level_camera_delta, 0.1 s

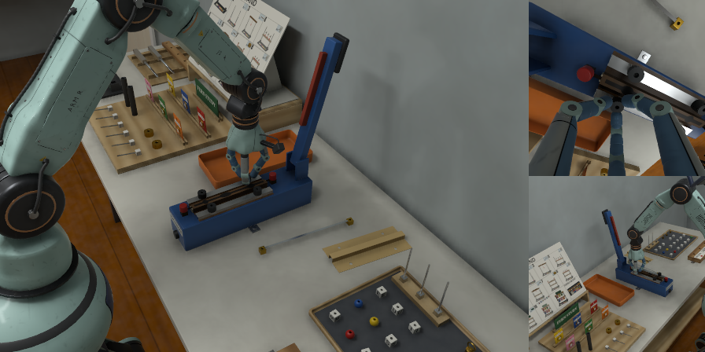R -41 760 965, 0 100 0, -90 0 -44, 18, tips 0 -16 146, 15 8 146, -15 8 146. Base. Camera 863, 0 62 78, 100 0 0

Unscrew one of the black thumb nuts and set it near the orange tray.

R499497499500539500503t500499500i500500499m499501500 B500500500
